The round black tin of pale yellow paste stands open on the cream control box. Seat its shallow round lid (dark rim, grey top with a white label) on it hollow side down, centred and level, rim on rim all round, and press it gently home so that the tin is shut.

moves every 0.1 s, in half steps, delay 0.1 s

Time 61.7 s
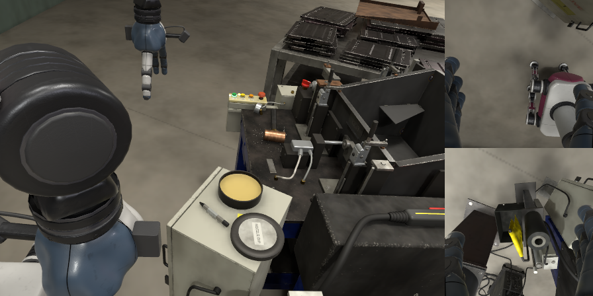C536 R479583292500600500498500600126t500425645i523574647m500574647r477574647e415503249 L464584434500600500502500400126t500576645i523426647m500426647r477426647e404490395

hold
L510500488500504500500
L524500469501512497500
L543500445502524495500
L560500425502534495500
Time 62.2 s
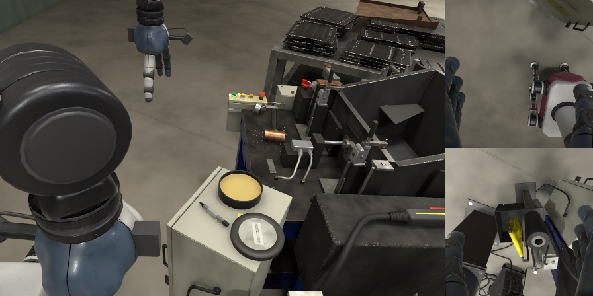C536 R479583292500600500498500600126t500425645i523574647m500574647r477574647e415503249 L467584430501600500496500400126t500576645i523426647m500426647r477426647e405490394

L569500413502538495500
L572502410501538493500
L572502410502540490500
L573502411502540490500
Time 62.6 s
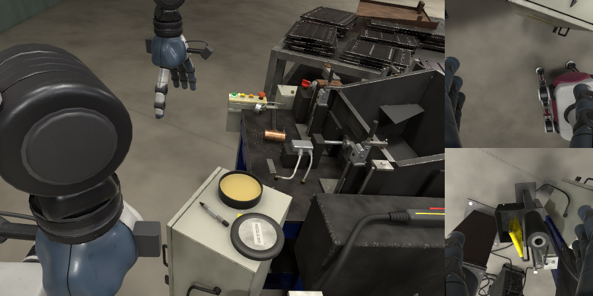C536 R479583292500600500497500600126t500425645i523574647m500574647r477574647e415503249 L482584412506600501469503405126t500576645i523426647m500426647r477426647e409494389

L575500411501540493500
L574502409501540493500e536530495
L572502410501540493500e535530502
L573500411500540491500e538536500
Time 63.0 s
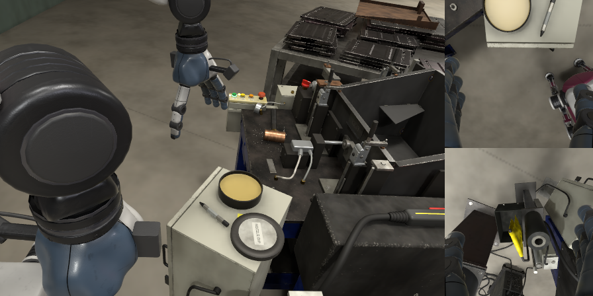C536 R479583292500600500497500600126t500425645i523574647m500574647r477574647e415503249 L498584393511599500443506418126t500576645i523426647m500426647r477426647e415500385

L573500411502540490500e543542504
L573504411502538490500
L573502416501536493500
L568502419501536493500
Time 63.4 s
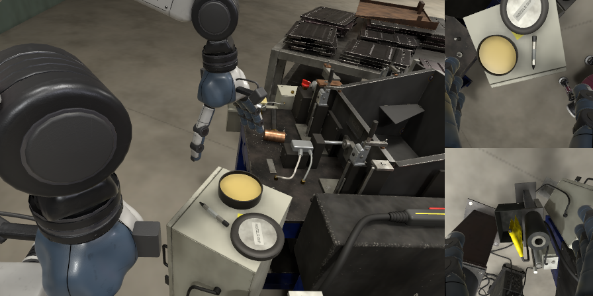C536 R479583292500600500497500600126t500425645i523574647m500574647r477574647e415503249 L513584374516599498423511438126t500576645i523426647m500426647r477426647e425509385

L555502432501530493500
L542502451499522494500
L526500473500514496500
hold
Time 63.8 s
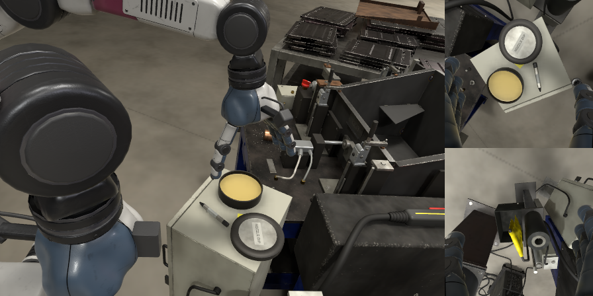C536 R479583292500600500497500600126t500425645i523574647m500574647r477574647e415503249 L524584361519598495412514454126t500576645i523426647m500426647r477426647e435525382

hold
hold
R502508499 L500510500
R504524500499500503500e511518499 L504528500499500503500e507510501
